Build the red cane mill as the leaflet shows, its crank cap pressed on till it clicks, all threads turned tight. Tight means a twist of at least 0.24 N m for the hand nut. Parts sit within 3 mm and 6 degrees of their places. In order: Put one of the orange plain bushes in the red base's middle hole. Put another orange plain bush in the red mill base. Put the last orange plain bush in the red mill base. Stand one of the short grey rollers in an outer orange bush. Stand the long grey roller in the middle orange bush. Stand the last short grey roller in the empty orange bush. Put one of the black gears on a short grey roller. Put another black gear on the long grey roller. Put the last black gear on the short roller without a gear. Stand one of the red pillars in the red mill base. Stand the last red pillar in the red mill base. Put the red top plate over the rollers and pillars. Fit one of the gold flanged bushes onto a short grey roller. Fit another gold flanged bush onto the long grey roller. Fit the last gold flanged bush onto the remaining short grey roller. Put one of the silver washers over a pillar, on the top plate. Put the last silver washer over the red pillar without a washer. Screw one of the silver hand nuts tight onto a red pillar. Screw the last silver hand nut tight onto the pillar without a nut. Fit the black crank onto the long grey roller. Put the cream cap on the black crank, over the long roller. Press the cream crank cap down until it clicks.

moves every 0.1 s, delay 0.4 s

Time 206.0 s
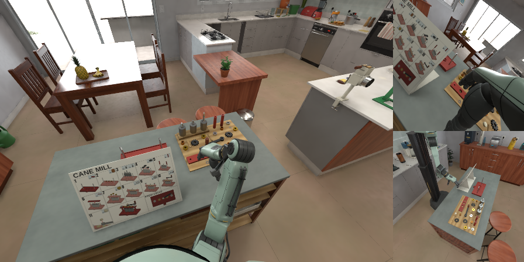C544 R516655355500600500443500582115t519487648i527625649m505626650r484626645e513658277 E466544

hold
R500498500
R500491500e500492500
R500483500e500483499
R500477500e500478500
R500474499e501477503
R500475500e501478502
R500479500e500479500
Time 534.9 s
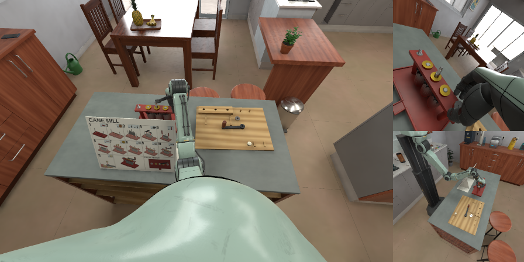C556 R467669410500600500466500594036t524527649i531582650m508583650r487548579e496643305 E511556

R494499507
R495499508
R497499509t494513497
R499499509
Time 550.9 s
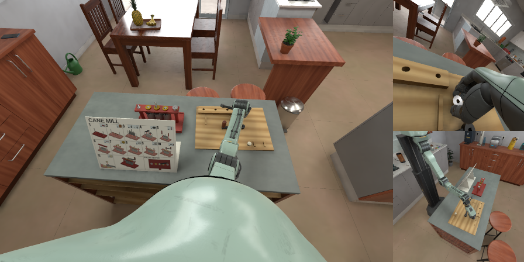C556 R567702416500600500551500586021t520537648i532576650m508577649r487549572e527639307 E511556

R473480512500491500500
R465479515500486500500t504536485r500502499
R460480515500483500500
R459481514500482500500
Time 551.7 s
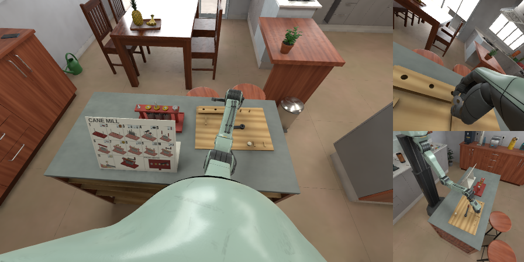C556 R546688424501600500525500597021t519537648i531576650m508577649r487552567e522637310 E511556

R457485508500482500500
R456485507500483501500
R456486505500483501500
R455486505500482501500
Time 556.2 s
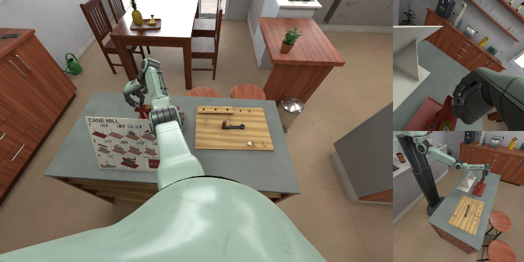C556 R417666411498600499401498510021t518537648i531576650m507577649r487552567e477605332 E511556

R498503501501500499500
R498503501
R498503501501501500500
R498502502500508500500
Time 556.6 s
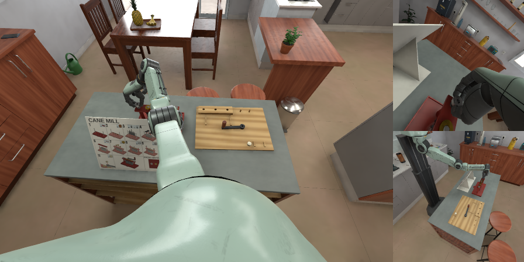C556 R416667411499600499401499510021t518537648i531576650m507577649r487552567e476605332 E511556

R498500502500516500500
R498499502501519500500
R498500502501519500500
R499500502500523500500
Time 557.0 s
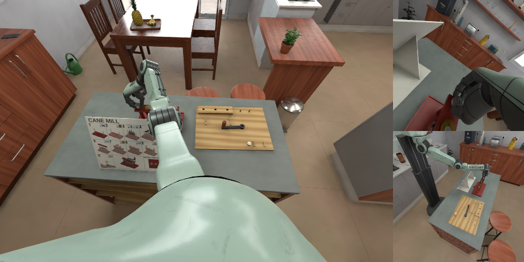C556 R416668411500600500401500515021t518536648i531575650m507576649r487552567e476608331 E511556

R499500502500529500500
R499500502501533500500
R499500502501533500500
R499500502501531500500
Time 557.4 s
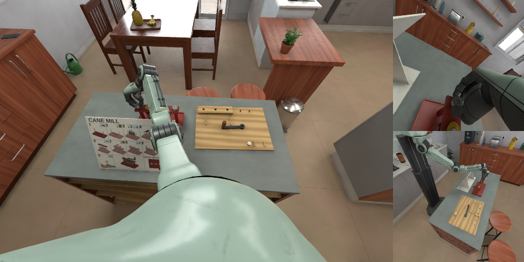C556 R416668411500600500408500540021t518536648i531575650m507576649r487552567e476617325 E511556

R499500502501519499500
hold
R500499502500501500500
hold
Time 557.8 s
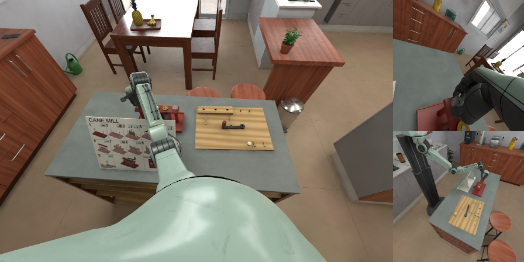C556 R416668411500600500438500578021t518536648i531575650m507576649r487552567e475628316 E511556

R500500502t504529490i498485495m500488495
R499501502t501510498i499495499m500496499
R497502503t500499500i500501500m500501500
R495502504
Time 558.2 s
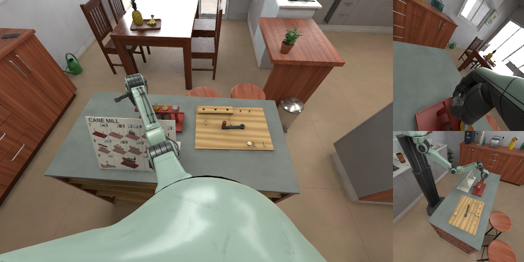C556 R416668411500600500447500585021t518535648i531575650m507576649r487552567e473629313 E511556

R493502505i500502500
R491502505500499500500t501503499i500502500m500502500
R490502504t502504499i500504500m500504500
R491502503t503504498i500506500m500506500r500498503
R492501504501499500500t504508499m501504501r500497507
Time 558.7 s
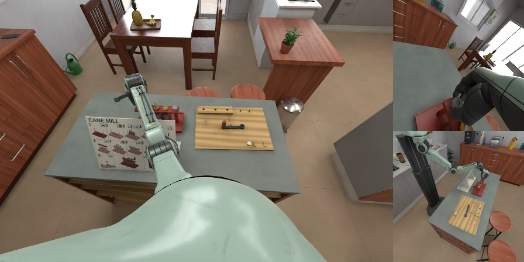C556 R415668412500600500447500585028t516529649i531575650m507577649r487552567e472628314 E511556

R492501505t504510499r500497508
R493500505500499501500t503513499r500499507
R495500506500499501500t501514498r500500505
R497500507t499512498
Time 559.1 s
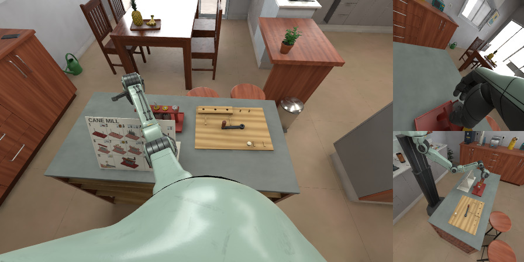C556 R411668413501600500446501584041t517522649i531581650m507582649r487551569e470626315 E511556

R498499508501499500500t497509498r500500502
R499500508t495505499
R500500507500498500500t494503500
R502500507t493500500
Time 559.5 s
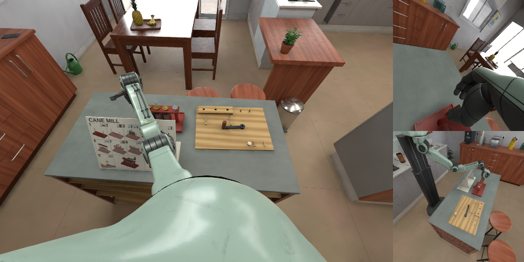C556 R409668414500600499445501583033t524530648i531582650m508583650r487549578e469623317 E511556

R504500507t494497501
R505501506500499500500t494494501
Rt495492501
R504502501t494490501
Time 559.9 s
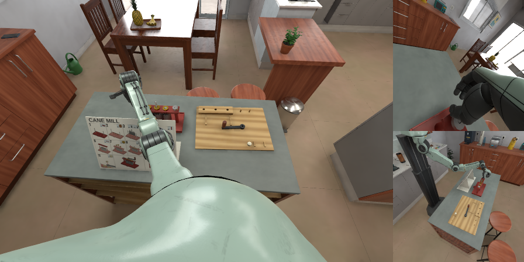C556 R408668417500600500443500582025t522538647i531582650m508583650r487549579e468619319 E511556

Rt495489501
R504502500t495488502
Rt495487502
R506502501t494486502
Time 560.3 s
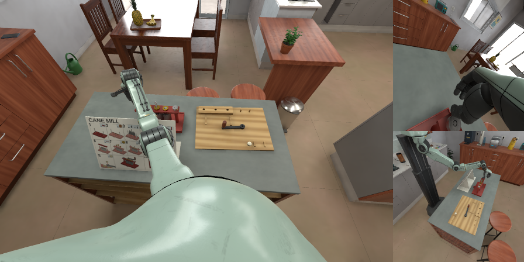C556 R408668419500600500442500582025t520538647i531582650m508583650r487549579e468618320 E511556

R509502502500499500500t494485502
R511503502t494484501
R511503501500499500500t494483501
R512504499499498500500t494482501
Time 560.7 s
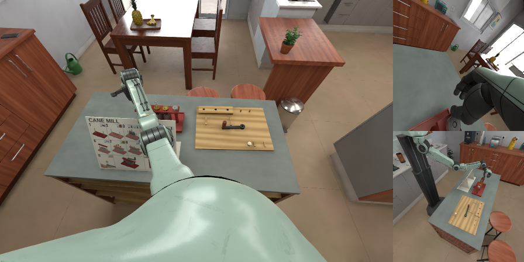C556 R408668419500600500443500582028t520536648i531582650m508583650r487549579e468617321 E511556

R511504497t496481502
R510504495t499480502
R508504494500499500500t503482502
R505503494500499500500t506488501
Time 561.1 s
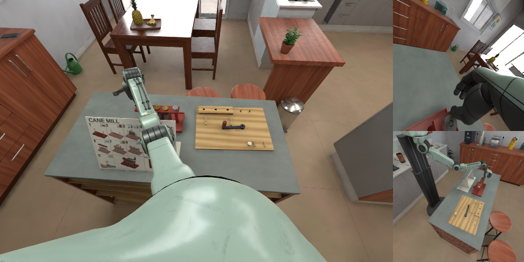C556 R410667421500600501442499581028t517535647i531582650m508583650r487549579e470617322 E511556

R503502494500499500500t508496501
R502501494500499500500t508502501
R503501493500499500500t508506500
R503501493t507509500
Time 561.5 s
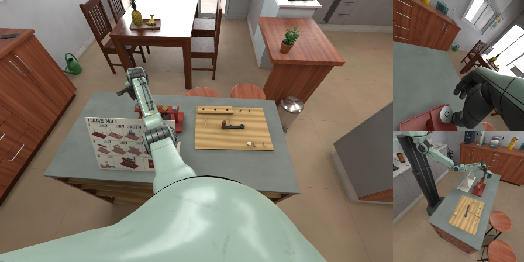C556 R414668420500600500440500580046t512518649i531582650m508583650r487549579e471619321 E511556

R501500493t507509500
R499500492499499500500t506509500
R497500492t506509499
R495500493500499500500t507509499
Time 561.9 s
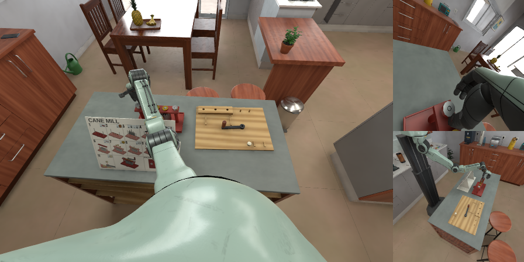C556 R416668418500600501439500579045t517518649i531582650m508583650r487549579e473623319 E511556

R494500493t507509499
R493500494t507510499
R491500495500499501500t507511498
R491500496t506512498
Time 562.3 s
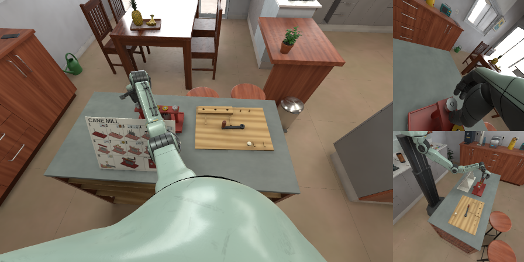C556 R416669415501600500437500578039t518524649i531582650m508583650r487549579e473625317 E511556

R491500498t504513498
R491499500500499500500t502513498
R491499501t499513498
R492499503t497512498
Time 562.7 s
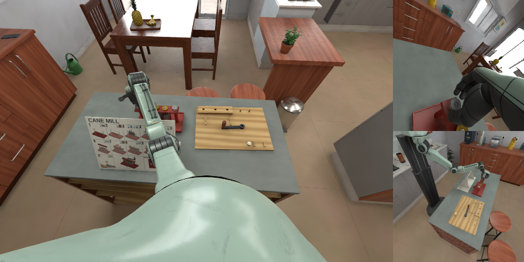C556 R414669413500600500436500577039t522524649i531582650m508583650r487549579e473626316 E511556

R494499504500499500500t496510498
R495500505t494507498
R496500505t494504499
R497500506500499501500t493501499
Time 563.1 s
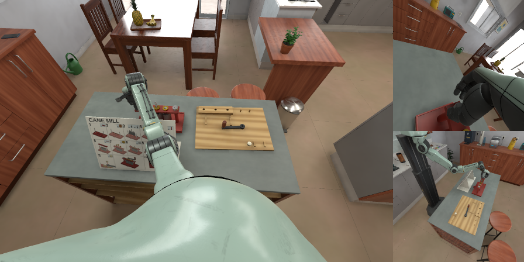C556 R411669412501600500435500576032t526531649i531582650m508583650r487549579e471625316 E511556

R498499507t493499500
R500500507500499500500t493497500
R501500508501498500500t493496500
R503500508t493495500
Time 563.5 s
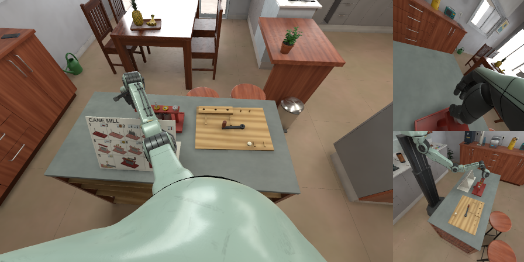C556 R408669413501600500435501576026t523537648i531582650m508583650r487549579e470622318 E511556

R505501507500499500500t493494501
R506501507t493492501
R507501507500499500500t492491501
R508502506500498500500t492489501
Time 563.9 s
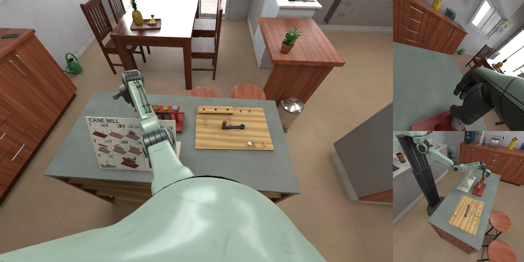C556 R407669416500600500433500574027t521536647i531582650m508583650r487549579e469619320 E511556

R509502504t492488501
R510503502t494486502
R510504501500499500500t496485502
R510504499t499484502
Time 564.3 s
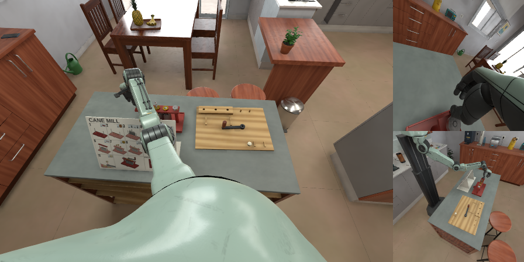C556 R408668419500600500432500574027t520537647i531582650m508583650r487549579e470616323 E511556

R509503497499499500500t502485502
R508503495499498500500t505487502
R506502495t507491502
R504502494500499500500t508496501
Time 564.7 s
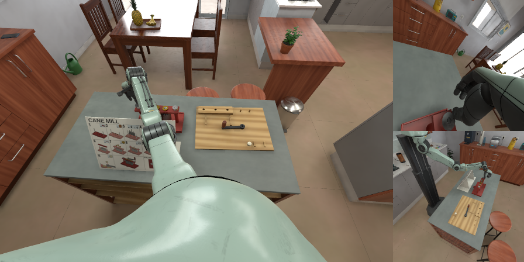C556 R410668421500600501431500573031t512533648i531582650m508583650r487549579e471615323 E511556

R503501493t509499501
R503501493t509502500
R503501493500500500500t509504500
Rt509505500
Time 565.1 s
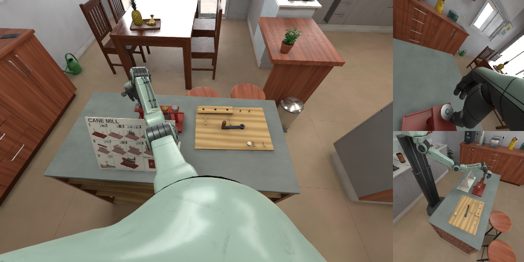C556 R413668420500600500430500571042t513521649i531582650m508583650r487549579e472618323 E511556

Rt508506500
Rt508507499
Rt508508499
R497500498t508509499
